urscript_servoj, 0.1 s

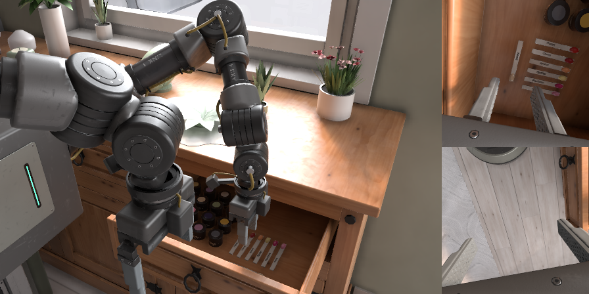R joints 151 -11 -131 92 -29 57 -157, 455 36 1026, 0 0 -100, 0 100 0, 110. L joints -50 139 33 120 -52 12 158, 454 354 800, 1 0 -100, 0 100 0, 44. Torso joints 563. Camera 710 -274 1471, -39 75 -54, 89 46 0
servoj([2.6324, -0.1870, -2.2861, 1.6036, -0.5073, 1.0033, -2.7409]) # right
rq_move(0) # right
servoj([-0.8737, 2.4252, 0.5721, 2.0971, -0.9003, 0.2071, 2.7649]) # left
rq_move(154) # left
set_torso([0.563])

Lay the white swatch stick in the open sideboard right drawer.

servoj([2.6325, -0.1882, -2.2865, 1.6016, -0.5076, 1.0045, -2.7414]) # right
servoj([-0.8408, 2.4267, 0.5816, 2.0949, -0.9230, 0.2471, 2.7650]) # left
